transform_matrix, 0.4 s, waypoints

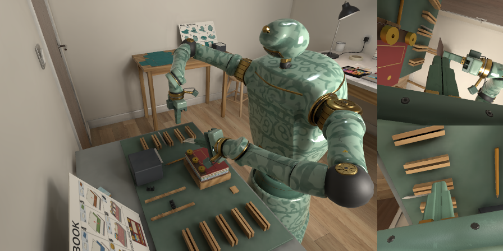R 476 -243 129, 0 0 -100, -2 100 0, 0. L 484 -14 165, 28 -90 -33, 10 -32 94, 0. Base. Camera 799 627 699, -33 -77 -54, -91 41 -2
right matrix: -1.000 -0.023 0.003 0.476 -0.023 1.000 -0.004 -0.243 -0.003 -0.004 -1.000 0.129; gripper: 0.000
left matrix: 0.956 0.097 0.276 0.484 0.292 -0.316 -0.902 -0.014 -0.001 0.944 -0.331 0.165; gripper: 0.000
base: 0.000 0.000 0.000

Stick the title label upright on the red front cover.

right matrix: -1.000 -0.023 0.002 0.478 -0.023 1.000 0.005 -0.144 -0.002 0.005 -1.000 0.129
left matrix: 0.999 -0.008 0.036 0.460 0.032 -0.257 -0.966 0.009 0.017 0.966 -0.257 0.114
